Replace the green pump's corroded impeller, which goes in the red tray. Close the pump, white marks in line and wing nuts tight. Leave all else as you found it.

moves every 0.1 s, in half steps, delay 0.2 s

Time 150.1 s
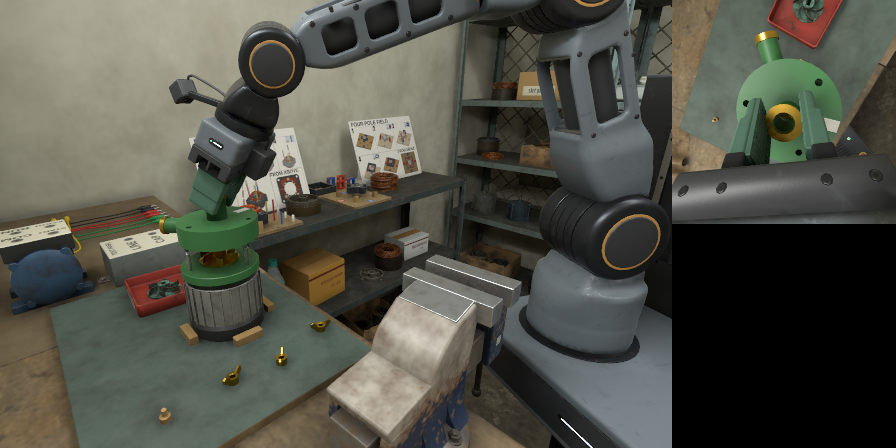C520 R456537370451586513526500597029e562476370

R493504500
R490504499
hold
R494506502
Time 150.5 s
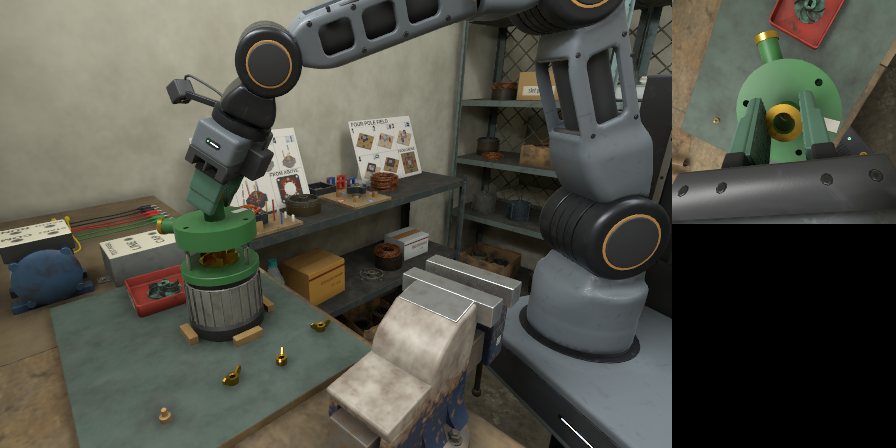C520 R455537369451586513526500597029e561476370

hold
R495504503
R493504504
R494504506
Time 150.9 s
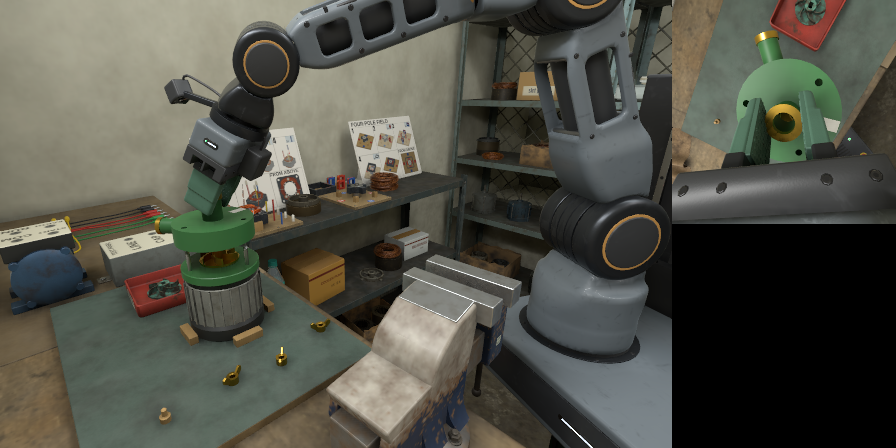C520 R455538370451586513526500597029e561476370

hold
R498504501
R501504502
hold
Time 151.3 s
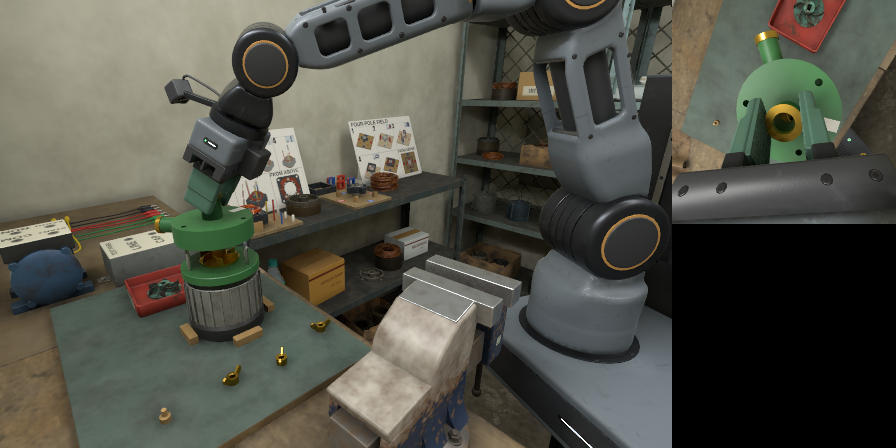C520 R455537370451586513526500597029e561476370

R502506503
R501504502
R503504501
R502504499
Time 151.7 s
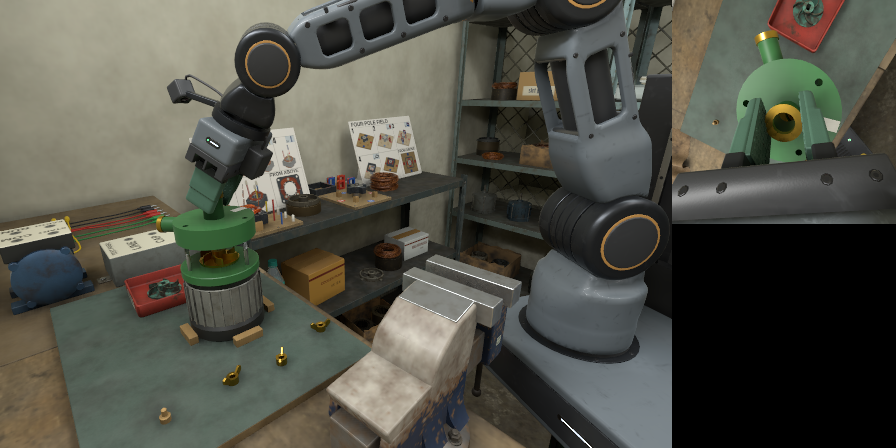C520 R455537371451586513526500597029e562476370

R502504496
hold
R501506494
R503504493
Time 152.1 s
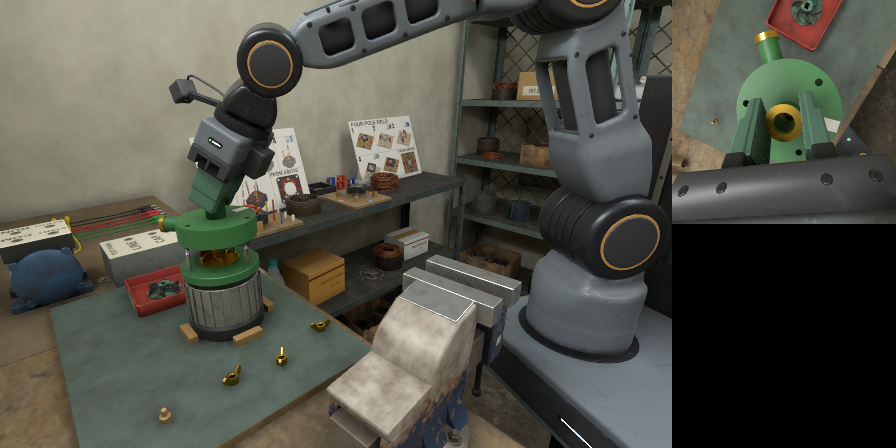C520 R456537371451586513526500597029e562476370

R502504492
hold
R497506492
R496504493
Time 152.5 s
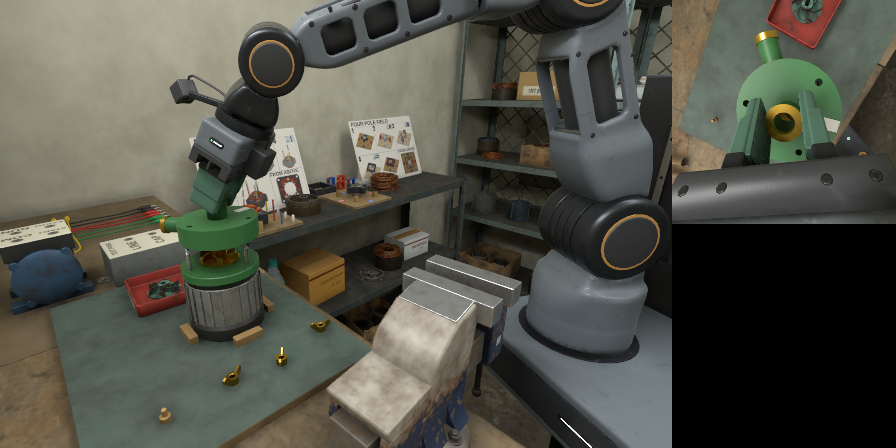C520 R456538370451586513526500597029e563476370

R493504493
hold
R491504497
R492504498
